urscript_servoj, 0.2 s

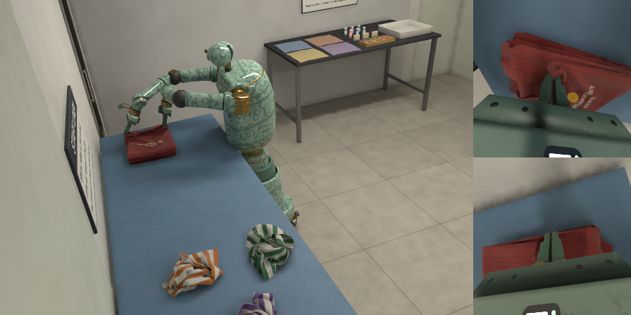R joints 104 15 -103 60 -121 62 -150, 739 -97 912, 55 11 -83, 13 -99 -5, 2. L joints 110 -13 -104 73 -123 94 -115, 512 -122 908, 29 5 -96, -12 99 1, 6. Torso joints 249. Base. Camera 411 2193 1986, -12 -85 -51, -98 19 -9
servoj([1.8116, 0.2688, -1.8036, 1.0545, -2.1039, 1.0742, -2.6164]) # right
rq_move(250) # right
servoj([1.9177, -0.2224, -1.8118, 1.2677, -2.1495, 1.6473, -2.0036]) # left
rq_move(242) # left
set_torso([0.249])
set_base([0.000, 0.000, 0.0000])

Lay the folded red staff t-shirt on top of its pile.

servoj([1.7857, 0.2975, -1.7766, 1.0327, -2.0482, 1.0558, -2.6733]) # right
rq_move(255) # right
servoj([1.8835, -0.2683, -1.8054, 1.1629, -2.1079, 1.6470, -2.0683]) # left
rq_move(245) # left
set_base([0.000, 0.000, 0.0001])
